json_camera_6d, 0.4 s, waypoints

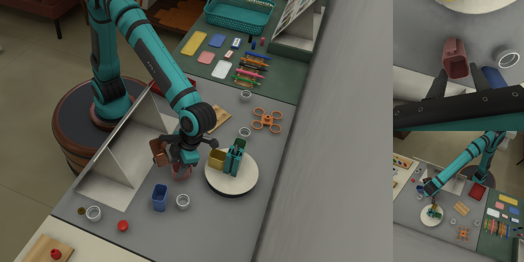R -63 120 1030, -30 68 67, 36 73 -58, 46. Base. Camera 932, 3 -63 -78
{"arm": {"position": [-0.063, 0.120, 1.030], "rotation": [0.883, -0.067, 0.465, 0.361, 0.730, -0.580], "gripper": 0.046}, "base": [0.000, 0.000, 0.000]}

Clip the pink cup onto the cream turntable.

{"arm": {"position": [-0.063, 0.120, 1.029], "rotation": [0.887, -0.068, 0.458, 0.355, 0.734, -0.579], "gripper": 0.030}, "base": [0.000, 0.000, 0.000]}
